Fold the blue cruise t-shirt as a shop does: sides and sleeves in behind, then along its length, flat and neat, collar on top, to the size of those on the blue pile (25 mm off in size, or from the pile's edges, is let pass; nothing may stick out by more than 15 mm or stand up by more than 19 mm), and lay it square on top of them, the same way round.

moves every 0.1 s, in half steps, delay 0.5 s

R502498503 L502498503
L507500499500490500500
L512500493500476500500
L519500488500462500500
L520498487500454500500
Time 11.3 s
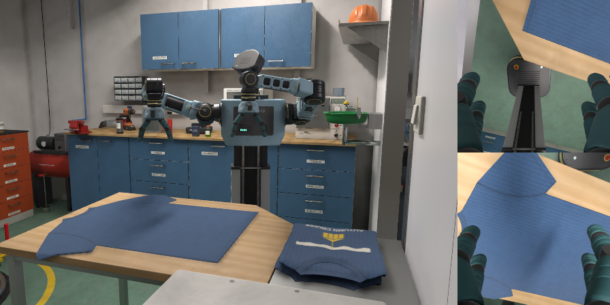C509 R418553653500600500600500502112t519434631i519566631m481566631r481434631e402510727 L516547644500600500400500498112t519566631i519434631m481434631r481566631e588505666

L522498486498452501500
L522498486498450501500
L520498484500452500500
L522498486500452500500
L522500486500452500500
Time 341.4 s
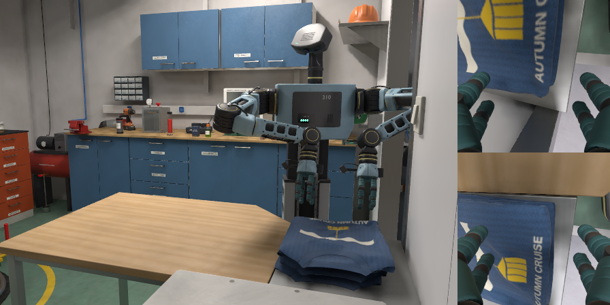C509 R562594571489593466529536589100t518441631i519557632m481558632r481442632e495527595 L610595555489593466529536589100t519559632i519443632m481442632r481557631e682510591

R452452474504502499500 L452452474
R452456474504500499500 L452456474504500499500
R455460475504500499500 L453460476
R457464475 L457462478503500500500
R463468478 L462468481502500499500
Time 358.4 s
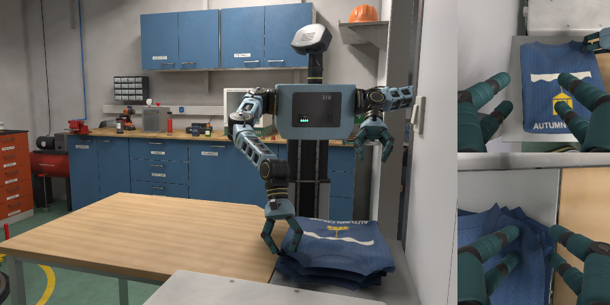C509 R535610500509591459405520523030t518477631i519523631m481524631r481474631e507535592 L609552543477568431405500531050t519533631i519467631m481467631r481533631e694502602

R508498501t500506500i500494500m500499500r500505500
R511498501t500506500i500494500r500505500
R508498501499500498500t500506500i500494500r500506500
Rt500506500i500494500r500506500
Rt500507499i500493499m500497499r500506499
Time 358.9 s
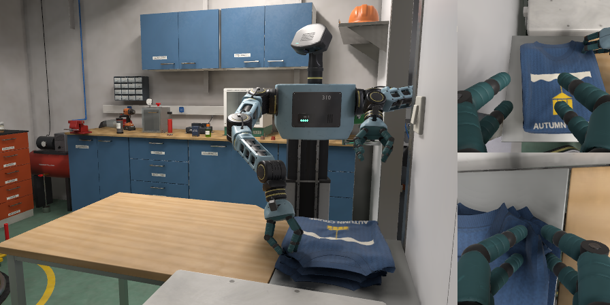C509 R536610500516589457406526520012t518487631i519515631m481519631r481480631e506536593 L609552544477568431405500531050t519533631i519467631m481467631r481533631e694502602

R502500503t500503498i500496498m500497499r500507499
Rt500503498r500507499
Ri500496498m500498499
Rr500506499
Rr500507499
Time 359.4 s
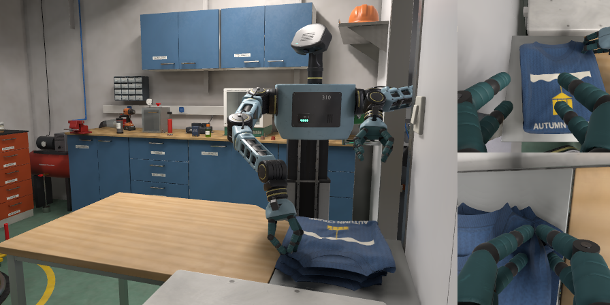C509 R538610500516589457406527519001t518493633i519510633m481521632r481486632e506536593 L609552544477568431405500531050t519533631i519467631m481467631r481533631e694502602

Rm500498500
Rr500507500
Rr500507499
Rt500504498i500495498m500496499r500504498
Rt500509496i500488495m500489497r500510495
Rr500510495
Ri500488495
Rt500510495i500487494m500492497r500509495
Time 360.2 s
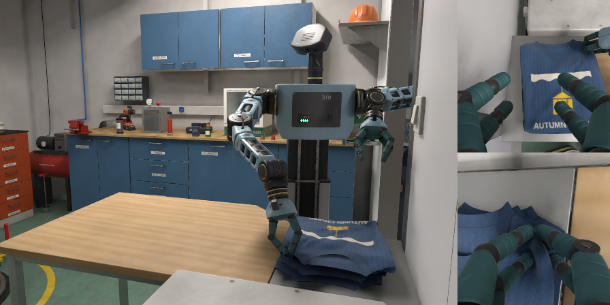C509 R538610500517589457406527519001t518493632i519510632m481523632r481493633e506536593 L609552544477568431405500531050t519533631i519467631m481467631r481533631e694502602

Ri500485493m500491497r500511494
Rt500511495i500484493m500490497r500512494
Rt500512494i500483492m500489496
Rt500513494i500482492m500488496r500514493
Rt500514493i500480490m500487495r500515492
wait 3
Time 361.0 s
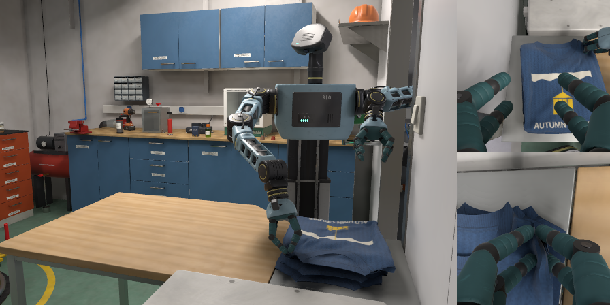C509 R538610500517589457406527519000t518493632i519509632m481517630r481497631e506536593 L609552544477568431405500531050t519533631i519467631m481467631r481533631e694502602

R497498502
R497496502
R497494502
R497494502
R495494504
R494496505
R493496508
R493498508
R493498508
R492498506
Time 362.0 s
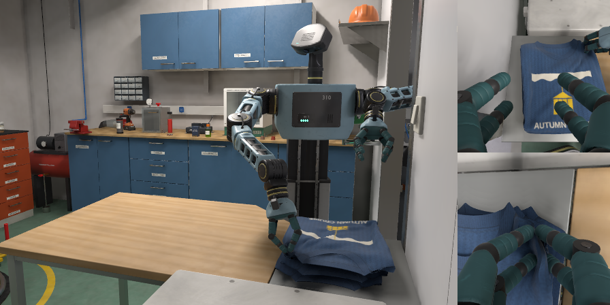C509 R538609500517589457406527519000t518493632i519509632m481516630r481497630e506536593 L609552543477568431405500531050t519533631i519467631m481467631r481533631e694502602

R495498507
hold
hold
hold
hold
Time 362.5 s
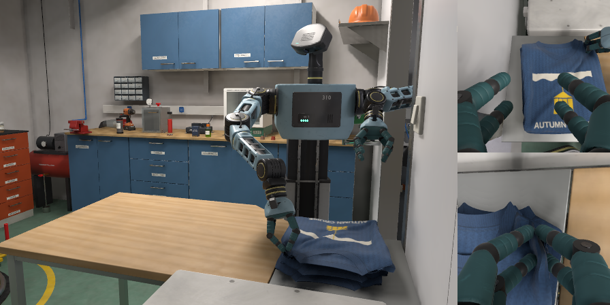C509 R537609500517589457406527519000t518493632i519509632m481516630r481497630e504535593 L609552543477568431405500531050t519533631i519467631m481467631r481533631e694502602

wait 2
R504500502
R506500501
R507500499
R507500499
R506500501
R504498502
hold
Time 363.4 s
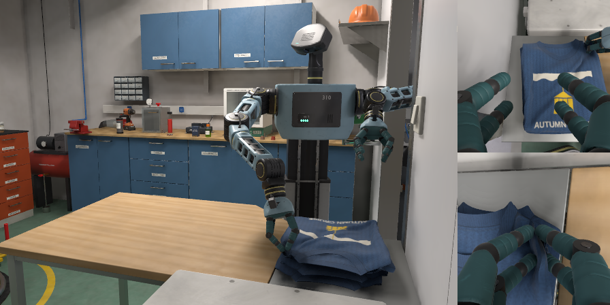C509 R537609501517589457406527519000t518493632i519509632m481516630r481497630e503535594 L609552543477568431405500531050t519533631i519467631m481467631r481533631e694502602

R502498503
hold
hold
hold
hold
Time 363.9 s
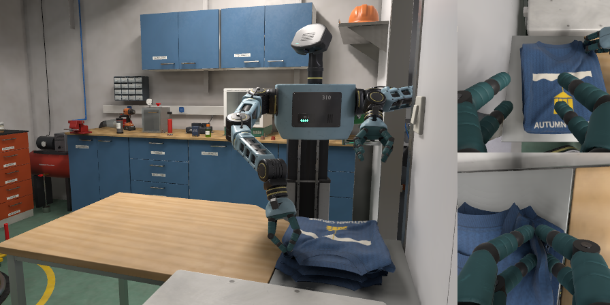C509 R538609500517589457406527519000t518493632i519509632m481516630r481497630e505536593 L609552543477568431405500531050t519533631i519467631m481467631r481533631e694502602

R500498503500500503500t500511495i500484492m500489496r500511494
R500496503501502504500t500498498i500498497m500499499r500496499
R500496503502502506500t500483499i500514499m500509501r500480501
R498496504503502508500t500478499i500520499m500513501r500475500
R495498504503502508500t500481500m500513501r500477500
R494498505501504507500t500491500i500511500m500507501r500488500
R494498505501504507500i500504500m500503500
R494496505501504507500
R492496506503504508500
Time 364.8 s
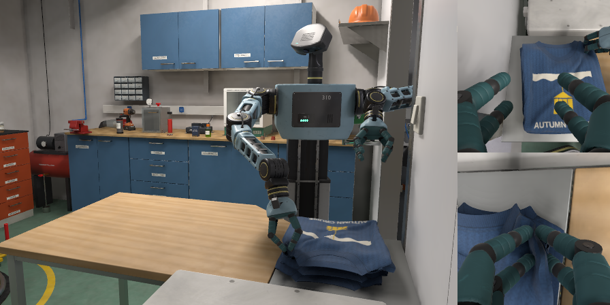C509 R538609500515589457405525520006t518489631i519511631m481518630r481492630e506535593 L609552543477568431405500531050t519533631i519467631m481467631r481533631e694502602

R492496506503502508500
R492496506503502508500
R494496505502502506500
R494494505501504507500
R494496505501504507500
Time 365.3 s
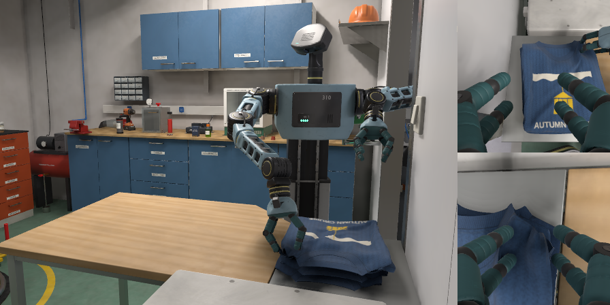C509 R537609500509590458405520522042t518471631i519529631m481529631r481471631e507534592 L609552543477568431405500531050t519533631i519467631m481467631r481533631e694502602

R495496507502504509500
R495494507
R498488507
R498478507501500502500
R499470508
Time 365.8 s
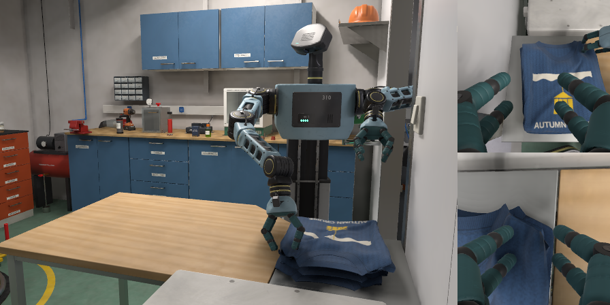C509 R535608501504592460404515525042t518471631i519529631m481529631r481471631e507533591 L609552543477568431405500531050t519533631i519467631m481467631r481533631e694502602

R500464510
R500460510
R499458508
R502458509
R502464509
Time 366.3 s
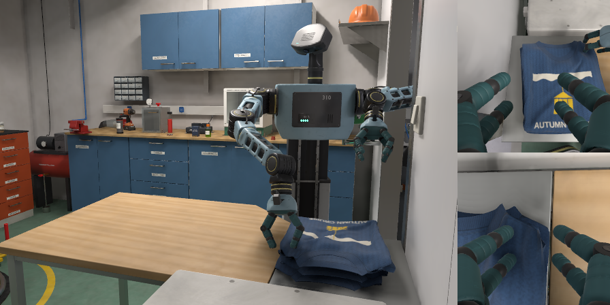C509 R535607501500592461404511526042t518471631i519529631m481529631r481471631e507532591 L609552543477568431405500531050t519533631i519467631m481467631r481533631e694502602

R501474507
hold
R500494503
hold
R500498503
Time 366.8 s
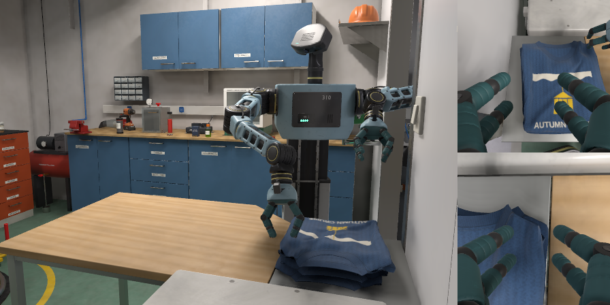C509 R535599503500592461404511526042t518471631i519529631m481529631r481471631e503528592 L609552543477568431405500531050t519533631i519467631m481467631r481533631e694502602

hold
R502492506t500488500i500512500m500512500r500488500
R507482509500502503500t500476500i500524500m500524500r500476500
R514468512t500470500i500532500m500532500r500468500
R521456514501502504500t500478500
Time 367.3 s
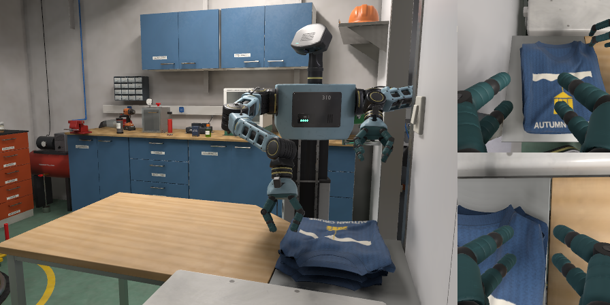C509 R535596503500592461404511526042t518471631i519529631m481529631r481471631e502526592 L609552543477568431405500531050t519533631i519467631m481467631r481533631e694502602

R524448517502502503500t500488499
R528444519502502503500
R526442520501504504500
R526442520501504504500
R525446519501504504500i500501500
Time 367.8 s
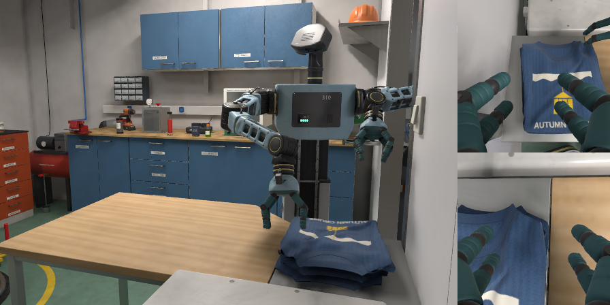C509 R536593504498592461404510527093t518444632i519554632m481554632r481446632e501525592 L609552543477568431405500531050t519533631i519467631m481467631r481533631e694502602

R522452515502502503500e512470493
R517464512
R509478508
hold
hold
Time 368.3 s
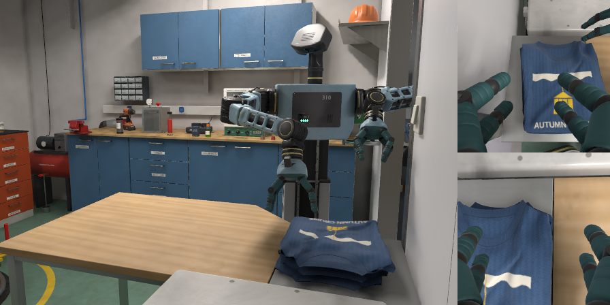C509 R541582508495592462405507529110t518437631i519563631m481563631r481437631e501520591 L609552543477568431405500531050t519533631i519467631m481467631r481533631e694502602

hold
R503486508501500502500
R507472512
R511454517500500503500
R513444520500502503500
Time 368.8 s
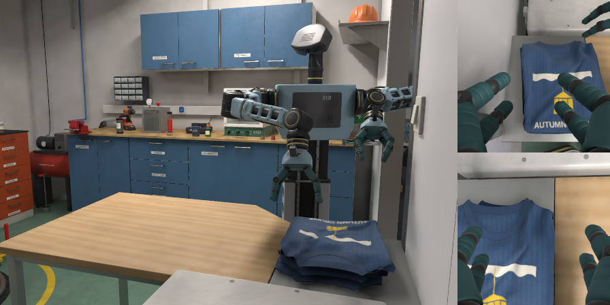C509 R544576509494593463405505530111t518437631i519563631m481563631r481437631e502515591 L609552543477568431405500531050t519533631i519467631m481467631r481533631e694502602

R514436522501502504500
R519434524
R520434522501500504500
R517436522501500504500
R516444520
R512452519502502503500
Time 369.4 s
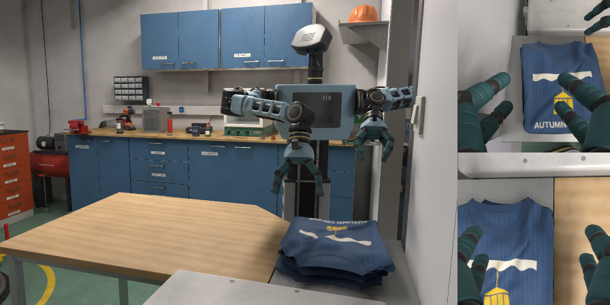C509 R546571511492593463405504530110t518437631i519563631m481563631r481437631e501513591 L609552543477568431405500531050t519533631i519467631m481467631r481533631e694502602

R507468512
hold
hold
hold
hold
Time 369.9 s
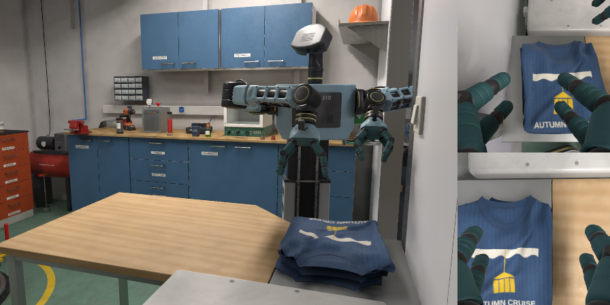C509 R549558515490592463405501530110t518437631i519563631m481563631r481437631e502507591 L609552543477568431405500531050t519533631i519467631m481467631r481533631e694502602

R499508506t500512500i500488500m500488500r500511500
R500516510503500500500
R498524514506500498500t500512500i500489500m500489500r500511500
R498528514509500498500t500512500i500489500m500489500r500510500
R497532515509500498500t500512500i500489500m500489500r500511500
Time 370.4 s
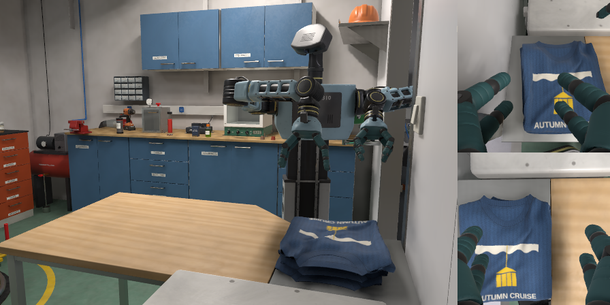C509 R550554516489593464405500531110t518437631i519563631m481563631r481437631e503505591 L609552543477568431405500531050t519533631i519467631m481467631r481533631e694502602

R498536517509500498500t500512500i500489500m500489500r500511500
R498540520509500495500t500512500i500489500m500489500r500510500
R498542520509500495500t500512500i500489500m500489500r500511500
R496546521510500497500t500512500i500489500m500489500r500511500
R498548520510500497500t500512500i500488500m500488500r500512500
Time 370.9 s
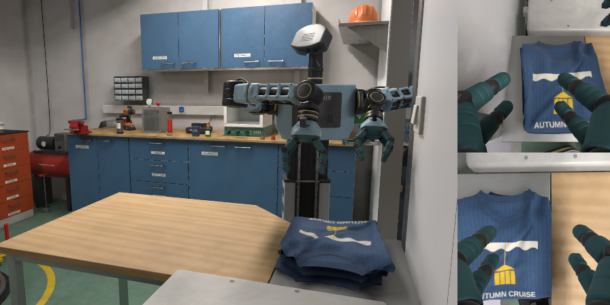C509 R550558518489594467405500531077t518455631i519548631m481548631r481452632e502506591 L609552543477568431405500531050t519533631i519467631m481467631r481533631e694502602

R498550520512500496500t500511500i500488500m500488500r500513500
R498550520512500496500t500506500i500487500m500487500r500513500
R498550520512500496500t500504499i500494499m500494499r500507499
R498552520512500496500t500501499i500497499m500497499
R498552520512500496500t500505499i500494498m500494498r500506498
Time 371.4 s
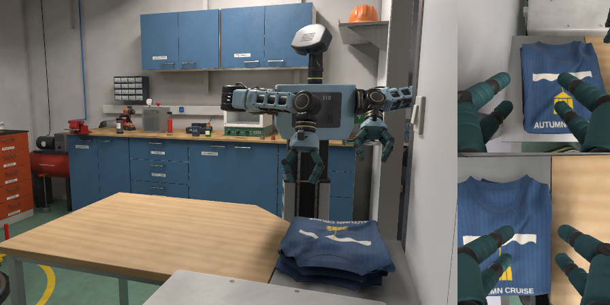C509 R550567521491596474405500531043t518473631i519532632m481532632r481467632e501510591 L609552543477568431405500531050t519533631i519467631m481467631r481533631e694502602

R498552520512500496500t500500501i500497500m500497500r500503500
R498552517510500497500t500502500i500495499m500495499r500506499
R498552514510500497500t500498501i500500501m500500501r500500501
R498550514510498497500t500499500
R497548512510500497500
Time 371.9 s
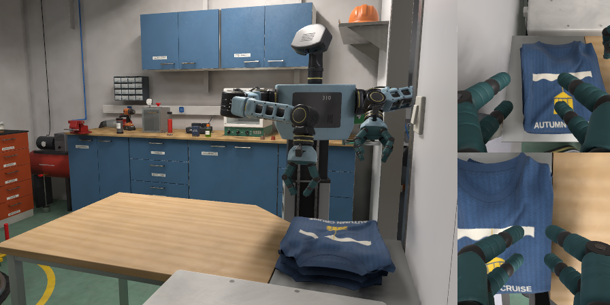C509 R550577525494598482405500531021t518482630i519520631m481520631r481480631e501515591 L609552543477568431405500531050t519533631i519467631m481467631r481533631e694502602

R499546511510500497500r500499500
R499544511508500497500
R500540510508500497500
R499536508508500497500
R499532508
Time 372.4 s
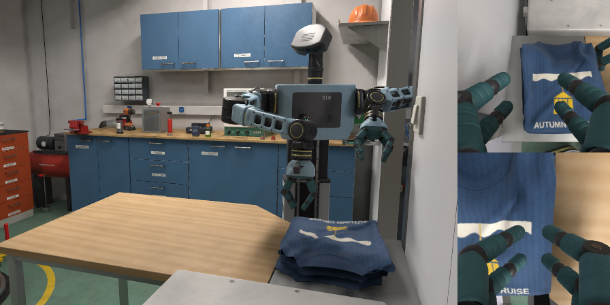C509 R550588528496599490405500531018t518483631i519517631m481517631r481483631e502520591 L609552543477568431405500531050t519533631i519467631m481467631r481533631e694502602

R499530506506500498500
R499532506
R500534503
R500534503502500499500
R498534504
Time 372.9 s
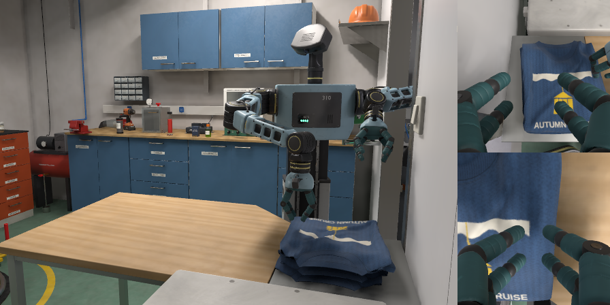C509 R550597530499600496405500531018t518483631i519517631m481517631r481483631e504525591 L609552543477568431405500531050t519533631i519467631m481467631r481533631e694502602

R498530504
R500526503500500500500
R500522503
R500516503
R500512503
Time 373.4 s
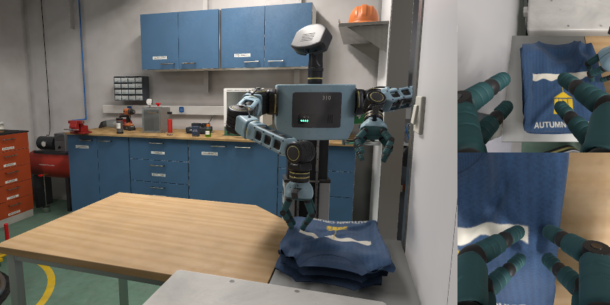C509 R550604530500600499405500531018t518483631i519517631m481517631r481483631e506528591 L609552543477568431405500531050t519533631i519467631m481467631r481533631e694502602

hold
hold
hold
hold
R500496503
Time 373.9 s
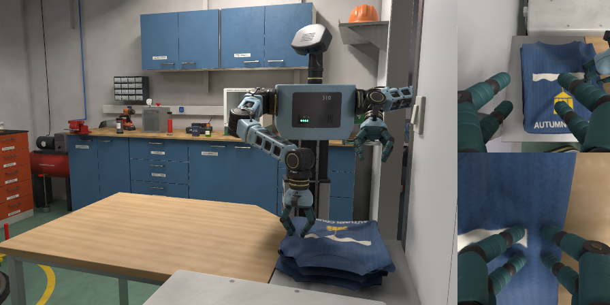C509 R550609530500600500405500531018t518483631i519517631m481517631r481483631e508531591 L609552543477568431405500531050t519533631i519467631m481467631r481533631e694502602

R500490503
R498480501
R498474501t501499501
R498468501
R498466504498500501500
R500464503
R498466501t499501499
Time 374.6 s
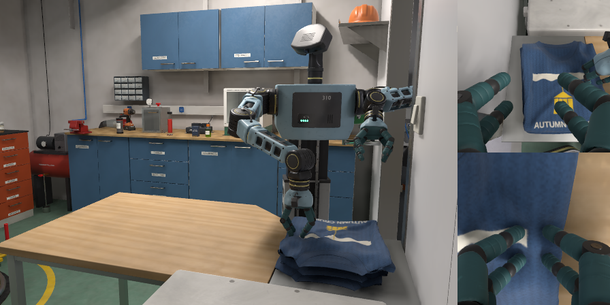C509 R550609530500600499405500531018t518483631i519517631m481517631r481483631e508531591 L609552543477568431405500531050t519533631i519467631m481467631r481533631e694502602

R498474501
hold
R500494503
hold
hold
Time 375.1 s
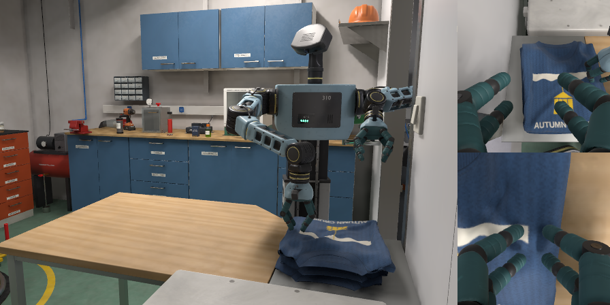C509 R550603530499600499405500531019t519482632i519517631m481517631r481483631e506528591 L609552543477568431405500531050t519533631i519467631m481467631r481533631e694502602

R498486501496500501500t500488500i500512500m500512500r500488500
R496474498491500502500t500476500i500524500m500524500r500476500
R492460496487500503500t500477500i500524500m500524500r500476500
R489452493485500504500
R488444491484500505500
R487438490484500505500
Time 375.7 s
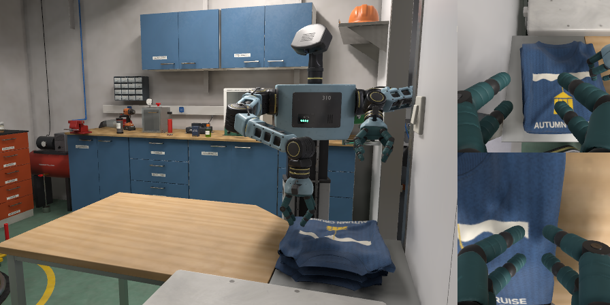C509 R550600530499600499405500531018t518483631i519517631m481517631r481483631e505527591 L609552543477568431405500531050t519533631i519467631m481467631r481533631e694502602

R487434490482500506500r500499500
R487432490482500506500
R488432491481500508500
R488434491482500506500
R488438491481500505500
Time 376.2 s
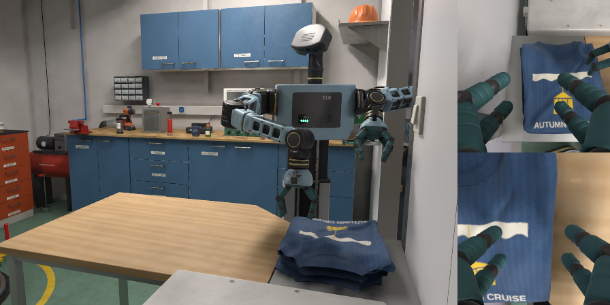C509 R548593529497600490405500531068t518458631i519542632m481542632r481458631e501523591 L609552543477568431405500531050t519533631i519467631m481467631r481533631e694502602

R488442491484500505500
R489450493485500504500
R492458493488500504500
R495472497
hold
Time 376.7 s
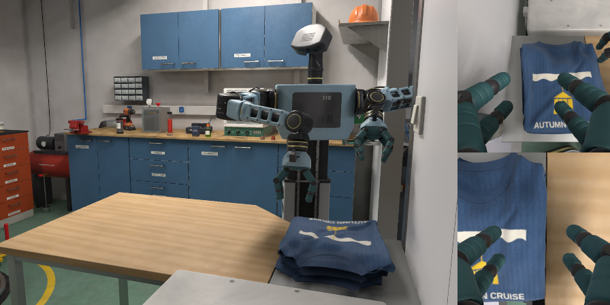C509 R546579526492597478405500531069t518458631i519543631m481543631r481457631e496516593 L609552543477568431405500531050t519533631i519467631m481467631r481533631e694502602

hold
hold
hold
L487506490498494501500t500512500i500488500m500488500r500512500
L473514478495488504500t500514500i500486500m500486500r500514500e463498463
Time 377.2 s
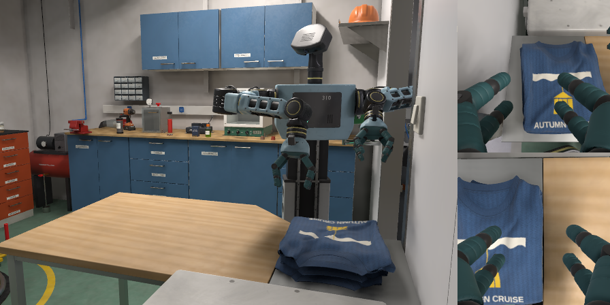C509 R544570524490594468405500531069t518458631i519543631m481543631r481457631e494512594 L609552543477568431405500531050t519533631i519467631m481467631r481533631e694502602

L462522468495484504500
L457524465495482507500
L457524465495482507500
L457524465495482507500
L458522467494482505500
L460522465494482505500
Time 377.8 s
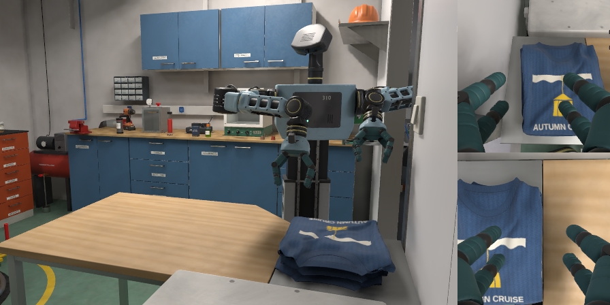C509 R544569524489594468405500531069t518458631i519543631m481543631r481457631e494512594 L607553542479568430404500529067t519542631i519459632m481459631r481541631e692502600

L460524465494482505500
L460524465495482507500
L462526464495484507500
R500498503 L463528463494486505500
L466530460495490504500
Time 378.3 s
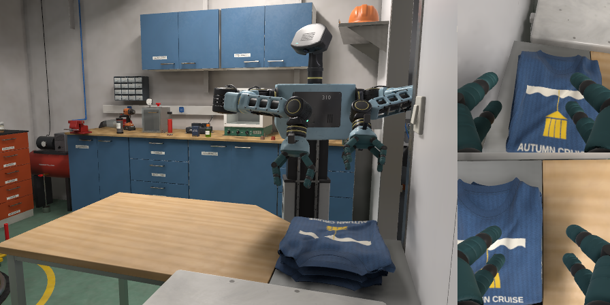C509 R544569524489594468405500531069t518458631i519543631m481543631r481457631e494511594 L599558534485565425401497516077t519547631i519454631m481454631r481547631e680504590

L471534459495494504500
L474536457
L478538456495498504500e464524490
L480540455e461522490
L480540455497500505500
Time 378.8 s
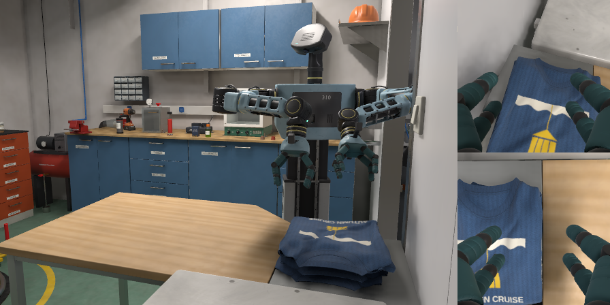C509 R544569524489594468405500531069t518458631i519543631m481543631r481457631e494511594 L591563526492562422400493505077t519547631i519453631m481454631r481547631e667508584

L480540455
L481540456498502504500
L483540455497502502500
L483542455497502502500
L484540454497502502500
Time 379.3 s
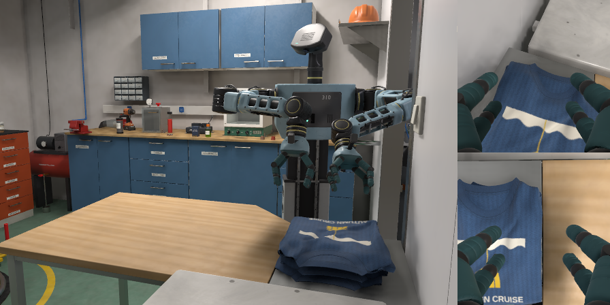C509 R543569524489594468405500531069t518458631i519543631m481543631r481457631e494511594 L585571517494560420400491501077t519547631i519453631m481454631r481547631e658513581

L488538456497502502500
L494526469
L498512484
hold
hold
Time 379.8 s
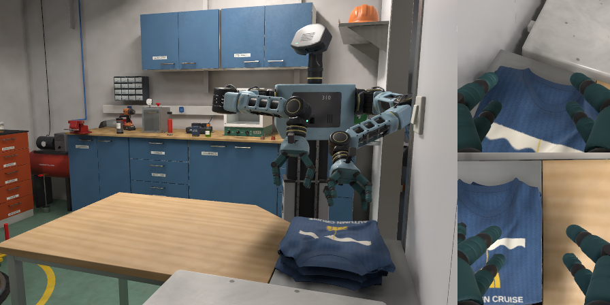C509 R543569524489594468405500531069t518458631i519543631m481543631r481457631e494511594 L580579507492559420401489502077t519547631i519453631m481454631r481547631e650519580

hold
hold
Lt500504502r500502501
Lt500507501r500507500
Lt500508500r500507499
